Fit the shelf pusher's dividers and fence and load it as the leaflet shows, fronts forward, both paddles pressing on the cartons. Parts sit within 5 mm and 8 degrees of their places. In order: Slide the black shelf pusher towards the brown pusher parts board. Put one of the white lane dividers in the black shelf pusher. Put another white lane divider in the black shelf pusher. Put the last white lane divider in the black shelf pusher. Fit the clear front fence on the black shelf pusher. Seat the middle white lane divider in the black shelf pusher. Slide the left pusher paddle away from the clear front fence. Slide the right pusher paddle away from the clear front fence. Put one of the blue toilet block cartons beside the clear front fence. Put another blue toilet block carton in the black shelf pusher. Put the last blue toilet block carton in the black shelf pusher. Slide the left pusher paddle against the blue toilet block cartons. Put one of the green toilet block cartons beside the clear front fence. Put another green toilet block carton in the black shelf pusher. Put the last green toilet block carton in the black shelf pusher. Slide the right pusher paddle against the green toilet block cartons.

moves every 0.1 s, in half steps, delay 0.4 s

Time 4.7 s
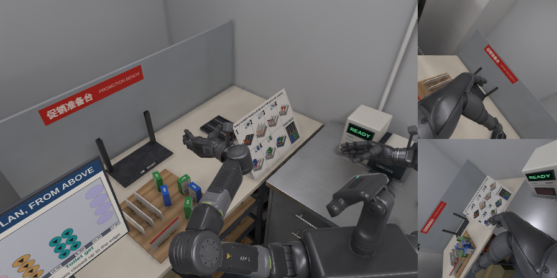C541 R616694445402521499506530595096t515488623i521606624m504606625r487607622l472604602e716732411 L485666452495518598599489507096t515512623i521394624m504394625r487393622l472396602e483662337

hold
R500494500 L500494500
R500482500e498486498 L500482498e492490500
R500466498e498470494 L502466498e486476503
R500452498e497456490 L500452498e488462505
R500446500e496452496 L500446498e492456502
R502446502e496452496 L500444500e496454502
R502452502e498456494 L500452502e496454502
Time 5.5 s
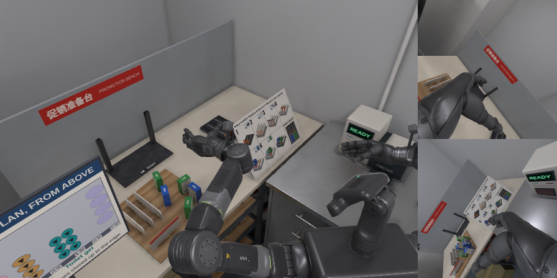C541 R616690445402521499506530595096t515488623i521606624m504606625r487607622l472604602e715729411 L485662452495518598599489507096t515512623i521394624m504394625r487393622l472396602e482660337

R500454502500500500500e498456494 L500454504e496454502
R500454502e498456494 L502456504e496454502
R500458502e500458494 L500458504e496454502
R500458504e500456494 L500456504e498454502
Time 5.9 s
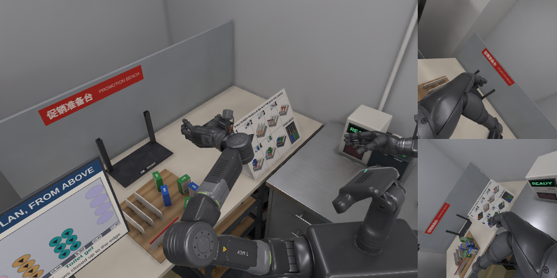C541 R616679444402521499506530595096t515488623i521606624m504606625r487607622l472604602e715719410 L485651452495518598599489507096t515512623i521394624m504394625r487393622l472396602e481651337

R500456504e500456496 L500456504e498456502
R500458502e498460496 L500460504e496460502
R500462502e500462496 L500462504e494460504
R500470502e502464492 L500468502e492462504
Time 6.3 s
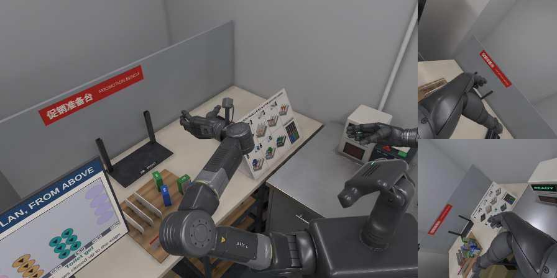C541 R616670445402521499506530595096t515488623i521606624m504606625r487607622l472604602e714710409 L485642452495518598599489507096t515512623i521394624m504394625r487393622l472396602e481641338

R500482502e504476492 L500482502e492474504
R502494502
hold
hold
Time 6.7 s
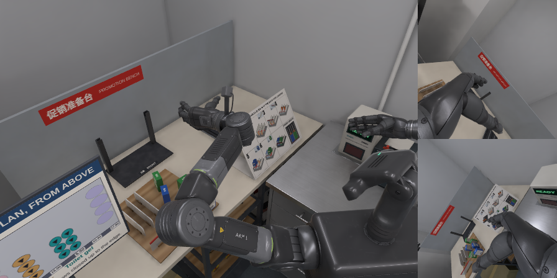C541 R615663445402521499506530595096t515488623i521606624m504606625r487607622l472604602e714702408 L485635452495518598599489507096t515512623i521394624m504394625r487393622l472396602e480633339

R500496500 L502496500
hold
hold
Rr500498500
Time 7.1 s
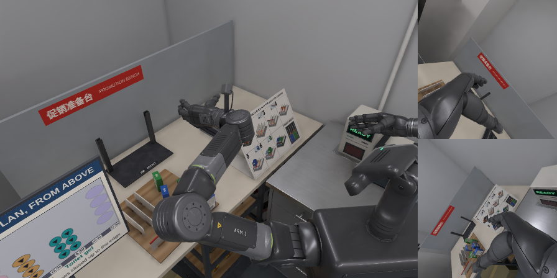C541 R616662445402521499506530595096t515488623i521606624m504606625r487607622l472604602e715701407 L485634453495518598599489507096t515512623i521394624m504394625r487393622l472396602e479632339

Ri501500500m501500500r500475500l501490505
Ri502500500m502500500r501445484l504460505
Ri502500500r502441459l507438483
Rr502462446l506449456
Rr501488462l503476456
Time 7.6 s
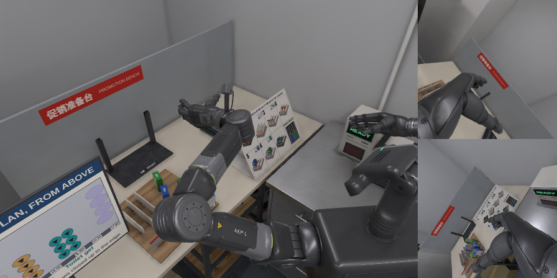C541 R616662445402521499506530595096t515488623i521606624m504606625r487599622l472602603e714701407 L485634453495518598599489507096t515512623i521394624m504394625r487393622l472396602e479631339

Rl500498474
Rl500500494
Rr501500499l501500498 L500494502
Rl501500498 L500476502
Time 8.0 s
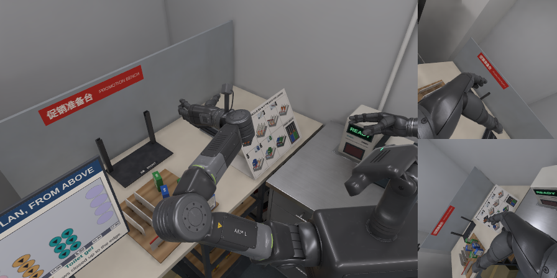C541 R616662445402521499506530595096t515488623i523606624m506606625r489540570l479538569e714701407 L485634452495518598599489507096t515512623i521394624m504394625r487393622l472396602e479631339

Rl501500498 L502454500
Rl500500499 L502428500e506492506
Rl500501499 L502408500e507490514
L500396502e513484515
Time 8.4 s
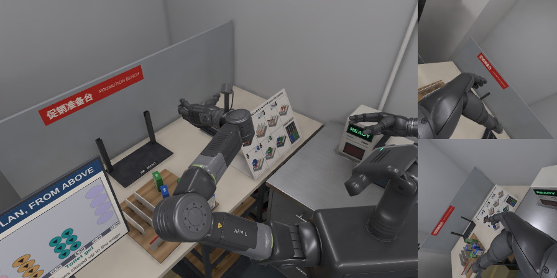C541 R615662445402521499506530595096t515488623i523606624m506606625r490540566l479538561e714701407 L485633453495518598599489507096t515512623i521394624m504394625r487393622l472396602e480631339

L500388502e517480523
L500384500e514482533
L500388500e518478535
L500400500e522476533
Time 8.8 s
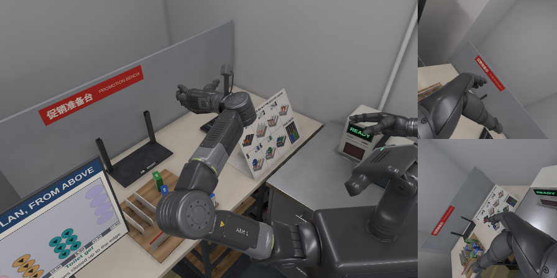C541 R615662445402521499506530595096t515488623i523606624m506606625r490540566l479539559e714701407 L485616453495518598599489507096t515512623i521394624m504394625r487393622l472396602e482628341

L502416502e520480533
L500438500e513488527
L500458500e507494522
hold
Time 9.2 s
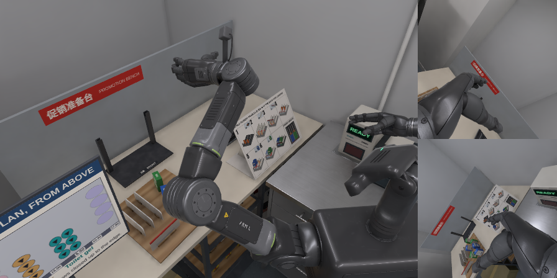C541 R615662445402521499506530595096t515488623i523606624m506606625r490540566l479539559e714701407 L485593452495519598599489507096t515512623i521394624m504394625r487393622l472396602e486624348

hold
hold
L500498500
R498498500498498502500
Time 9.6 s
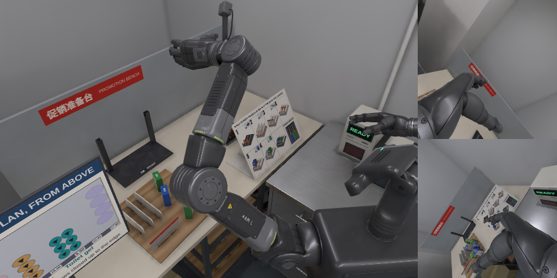C541 R616662445402521499506530595096t515488623i523606624m506606625r490540566l479539559e714701407 L485584452495519598599489507096t515512623i521394624m504394625r487393622l472396602e488622352

R494496496494496504500 L500498502
R488494493488494509500e500494502
R481490489485492513500e502486500
R477486485479488517500e500486502
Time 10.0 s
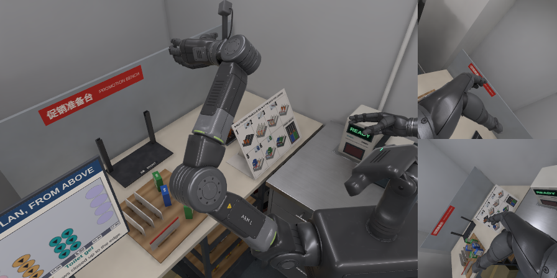C541 R615662445402521499505530595096t515488623i523606624m506606625r490540566l479539559e714701407 L485584452495518598599489507096t515512623i521394624m504394625r487393622l472396602e488622352

R475482481471484522500e498488504
R471478479463482526500e498488506
R471470479458482530500e498486506
R471464481452482535500e496482506
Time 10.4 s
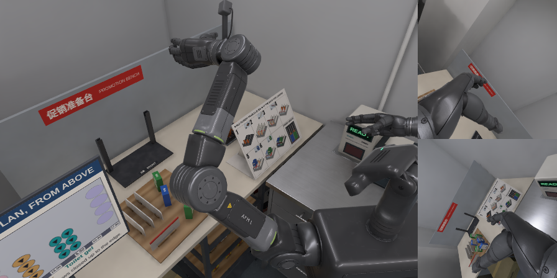C541 R612660443401512491497540591096t515488623i523606624m506606625r490540566l479539559e714699408 L485584453495518598599489507096t515512623i521394624m504394625r487393622l472396602e488622352

R473456485446482537500e500478504
R476450491436484541500e496478506
R482444501430486542500e498480506
R489438515422486544500e498478506
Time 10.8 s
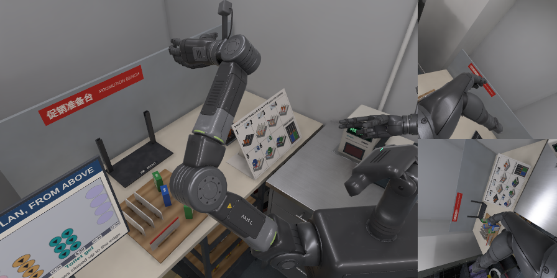C541 R606654438403487479475562575096t515488623i523606624m506606625r490540566l479539559e714696409 L485584453495518598599489507096t515512623i521394624m504394625r487393622l472396602e488622352

R496436532416488546500e498470504
R501438550410492547500e502472502
R510444568404496549500e496472504
R516454585400500549500e500474502
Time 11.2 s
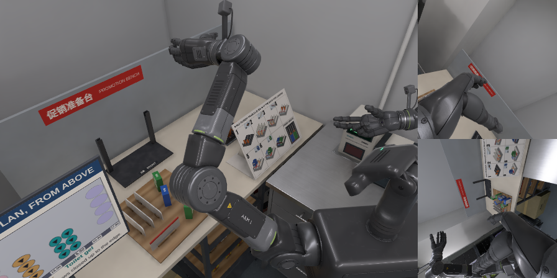C541 R602641438415450485448578535096t515488623i523606624m506606625r490540566l479539559e713691410 L485584453495518598599489507096t515512623i521394624m504394625r487393622l472396602e488622352

R525466605396504549500e500470500 Le500500498
R536480618397506551500e500468500 Le500500498
R545500628395512554500
R553520629395516552500
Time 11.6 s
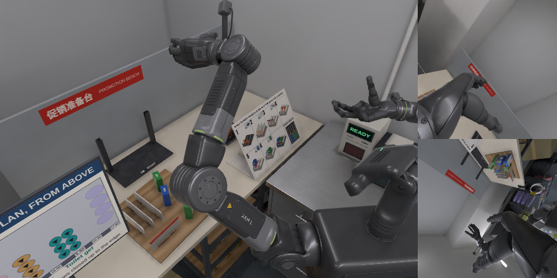C541 R604629453437427526422561484096t515488623i523606624m506606625r490540566l479539559e713685411 L485584453495518598599489507096t515512623i521394624m504394625r487393622l472396602e488622352

R561538627397520551500
R572554622399524553500
R600560619407538555500e503472490
R636558611415550552500e507472484
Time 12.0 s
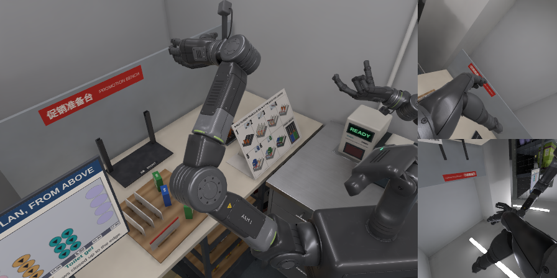C541 R614629480466448578407507464096t515488623i523606624m506606625r490540566l479539559e713679411 L485584453495518598599489507096t515512623i521394624m504394625r487393622l472396602e488622352

R657560594422558548500e511474479
R664562568428558546500e513472475
R656568542432556544500e511476477
R643570519436552543500e511476475
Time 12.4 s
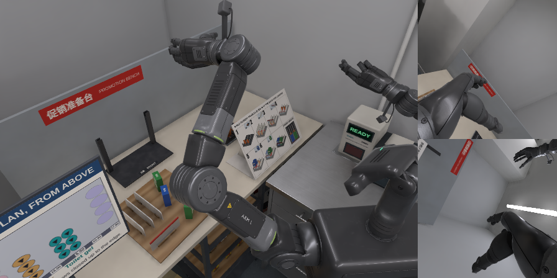C541 R635643506499503600410456500096t515488623i523606624m506606625r490540566l479539559e713673409 L485584453495518598599489507096t515512623i521394624m504394625r487393622l472396602e488622352

R628570497440550541500e511480475
R611562482446546539500e509482480
R593558471450540535500e507484482
R576550466456534532500e507486482
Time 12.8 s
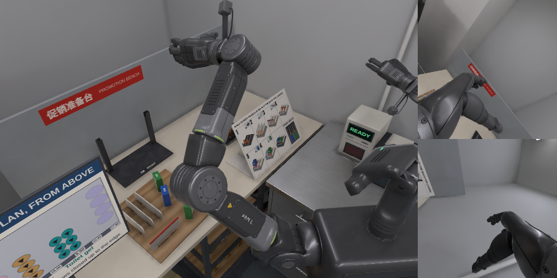C541 R668659516526554580438445556096t515488623i523606624m506606625r490540566l479539559e716668404 L485584453495518598599489507096t515512623i521394624m504394625r487393622l472396602e488622352

R562542463461530528500e505488486
R548534463467526524500e503490490
R536526466473520521500e503492490
R527520473477516517500e502494492
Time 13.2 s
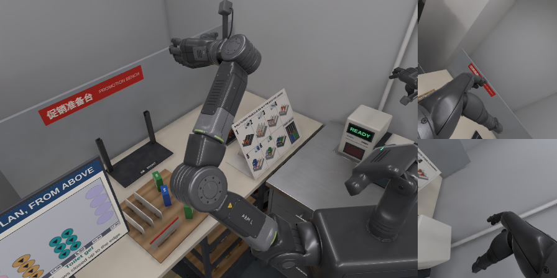C541 R688673510526584547472460587096t515488623i523606624m506606625r490540566l479539559e718665400 L485584453495518598599489507096t515512623i521394624m504394625r487393622l472396602e488622352

R517512479483512513500e500492496
R509508486488508509500
R504504492
hold
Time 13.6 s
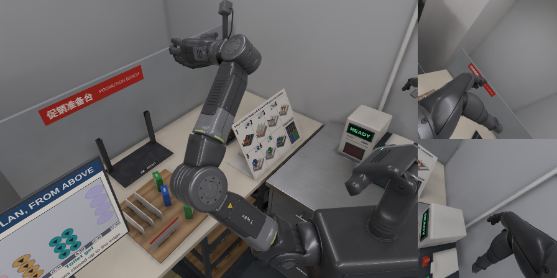C541 R696679502517595526491475597096t515488623i523606624m506606625r490540566l479539559e719663397 L485584453495518598599489507096t515512623i521394624m504394625r487393622l472396602e488622352

R500498500
hold
hold
hold
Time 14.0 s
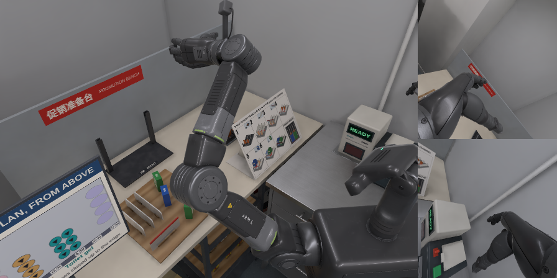C541 R698681500514597520496480598096t515488623i523606624m506606625r490540566l479539559e719663397 L485584453495518598599489507096t515512623i521394624m504394625r487393622l472396602e488622352

hold
R498496498
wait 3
B500500501
B501504509
B503510524
B505517540
B506523554
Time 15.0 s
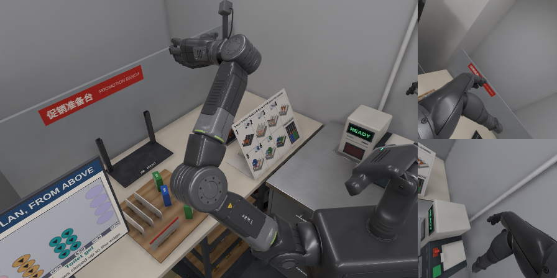C541 R697681500514597520496480598096t515488623i523606624m506606625r490540566l479539559e719663397 L485584453495518598599489507096t515512623i521394624m504394625r487393622l472396602e488622352

B507528563
B508529566
B507528566
B506526561
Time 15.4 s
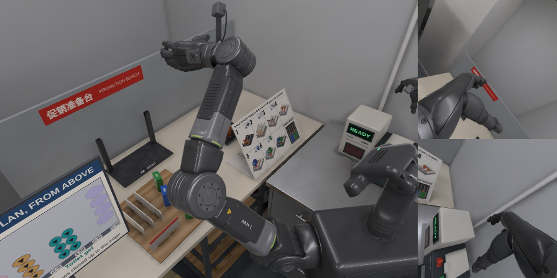C541 R680681509512597522487480597096t515488623i523606624m506606625r490540566l479539559e706662412 L473584444486518597598490516096t515512623i521394624m504394625r487393622l472396602e481622341

B505521550
B504514535
B502507519
B504502509
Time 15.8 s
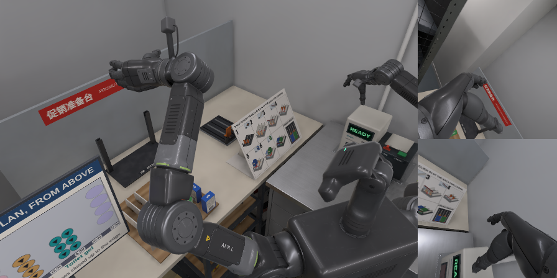C541 R633681526508597523468480593096t515488623i523606624m506606625r490540566l479539559e680663434 L442585421467518593593489535096t515512623i521394624m504394625r487393622l472396602e474622322

B513498513
B526496525
B537494538
B546493547
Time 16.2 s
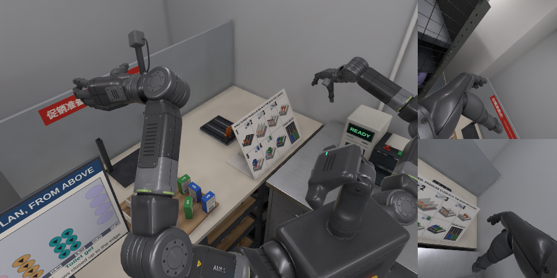C541 R612680529506597524460480589096t515488623i523606624m506606625r490540566l479539559e670663442 L432584407459518589590489543096t515512623i521394624m504394625r487393622l472396602e472622315

B552493554
B556493558
B553494556
B550494552
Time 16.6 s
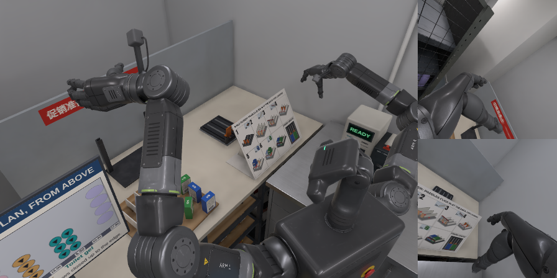C541 R595680543503597525452479585096t515488623i523606624m506606625r490540566l479539559e656663466 L426584406451518586586489551096t515512623i521394624m504394625r487393622l472396602e473622320

B543494545
B533495534
B521497522
B508499509
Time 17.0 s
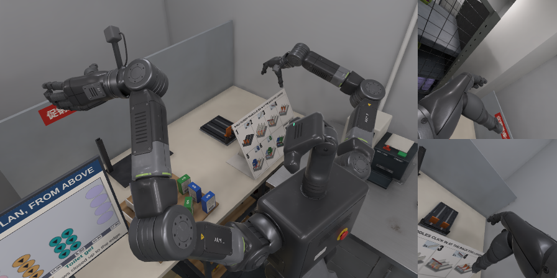C541 R554681568500597525439480576096t515488623i523606624m506606625r490540566l479539559e629663500 L411584405438518576576490565096t515512623i521394624m504394625r487393622l472396602e473622325

hold
hold
hold
hold
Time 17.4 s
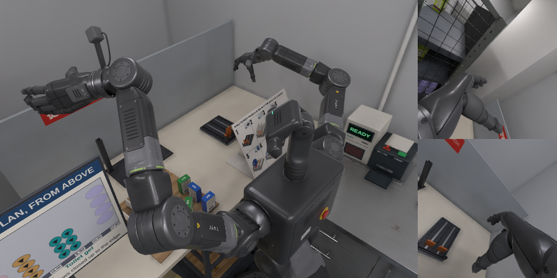C541 R531681578498597524432481571096t515488623i523606624m506606625r490540566l479539559e616663514 L403584403431519570569489571096t515512623i521394624m504394625r487393622l472396602e472622327

hold
hold
hold
R502496496
